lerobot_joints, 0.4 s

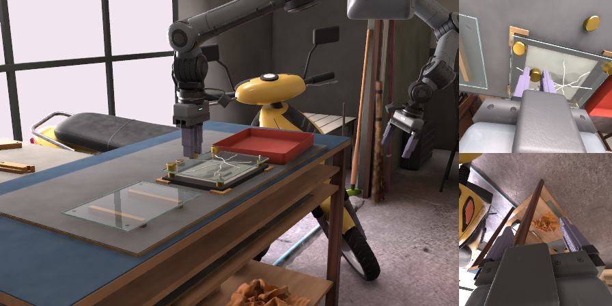R joints -55 26 -62 108 60 -26 142, -67 -121 832, 30 0 -95, -73 65 -23, 94. L joints 30 75 -50 81 -69 -10 82, 379 567 945, 0 0 -100, -13 -99 0, 24. Torso joints 578. Base. Camera -167 1670 1260, 36 -90 -25, -93 -37 0
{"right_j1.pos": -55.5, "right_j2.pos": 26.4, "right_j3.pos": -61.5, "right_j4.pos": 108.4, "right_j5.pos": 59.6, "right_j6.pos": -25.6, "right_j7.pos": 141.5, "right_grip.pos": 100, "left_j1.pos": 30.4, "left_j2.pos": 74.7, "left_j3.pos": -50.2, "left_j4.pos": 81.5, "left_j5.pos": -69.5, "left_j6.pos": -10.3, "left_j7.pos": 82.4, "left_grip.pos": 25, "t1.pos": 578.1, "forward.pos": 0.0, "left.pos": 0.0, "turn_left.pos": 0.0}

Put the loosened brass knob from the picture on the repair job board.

{"right_j1.pos": -55.5, "right_j2.pos": 26.4, "right_j3.pos": -61.5, "right_j4.pos": 108.4, "right_j5.pos": 59.6, "right_j6.pos": -25.6, "right_j7.pos": 141.5, "right_grip.pos": 100, "left_j1.pos": 43.8, "left_j2.pos": 63.3, "left_j3.pos": -56.1, "left_j4.pos": 71.1, "left_j5.pos": -75.4, "left_j6.pos": -14.9, "left_j7.pos": 30.0, "left_grip.pos": 0, "t1.pos": 578.1, "forward.pos": 0.0, "left.pos": -0.2, "turn_left.pos": 0.0}
